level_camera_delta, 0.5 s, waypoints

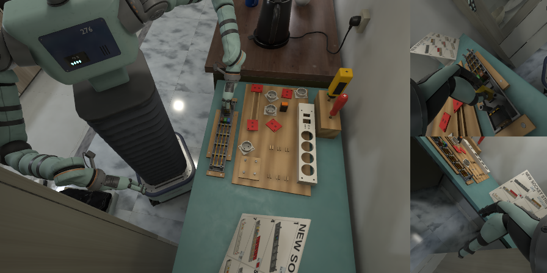R -322 710 225, 0 100 0, 99 0 -10, 81, tips 13 -10 103, 18 89 104, 3 90 105. L 22 768 597, -2 100 -4, 19 4 98, 9, tips 13 -28 104, 18 -49 105, 4 -50 105. Base. Camera 819, -8 86 50, 100 9 0

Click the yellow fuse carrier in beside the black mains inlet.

R499500500t500500500 L499515501500502499491t504471486i498522489m500511495 B500500500
